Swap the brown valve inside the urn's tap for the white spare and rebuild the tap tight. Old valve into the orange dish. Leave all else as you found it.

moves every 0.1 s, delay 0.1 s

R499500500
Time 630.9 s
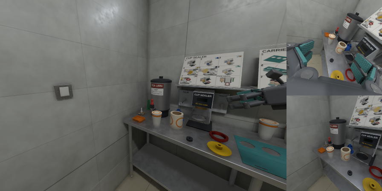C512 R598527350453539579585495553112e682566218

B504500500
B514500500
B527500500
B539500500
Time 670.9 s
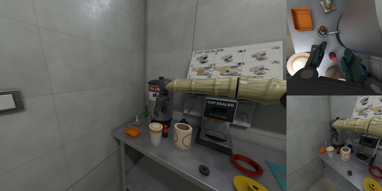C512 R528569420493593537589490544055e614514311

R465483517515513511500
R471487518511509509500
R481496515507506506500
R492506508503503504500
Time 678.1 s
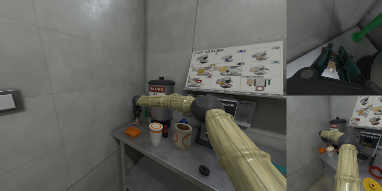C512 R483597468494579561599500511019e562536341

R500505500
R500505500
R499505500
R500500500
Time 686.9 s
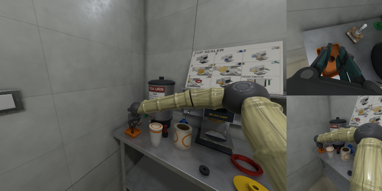C512 R475599426478581555593500536034e583520329

R500493500
R500482500
R501473504
R502469513501501500500
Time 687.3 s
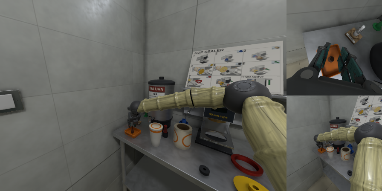C512 R475596426478580555593500536034e583519328

R504472526501502500500
R506477539501503500500
R507484548501503500500
R508489552501503501500
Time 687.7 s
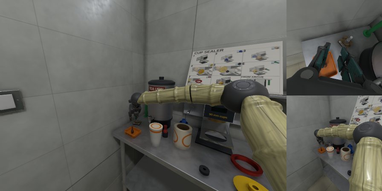C512 R477584437480580557594500534034e581520329

R508494552501503501500
R509498551502503500500
R507505543502502500500
R505513530502502500500
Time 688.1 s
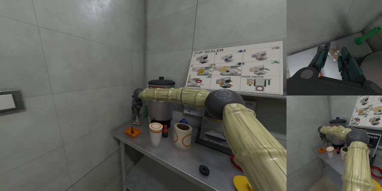C512 R481581459482580558595501530034e572530337

R503516517
R501516507
R500512502
hold
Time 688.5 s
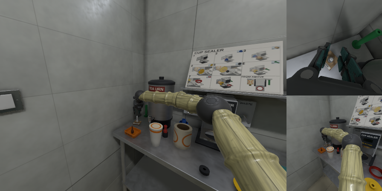C512 R483587467483579559596500528034e568536340

R500502499
hold
hold
hold
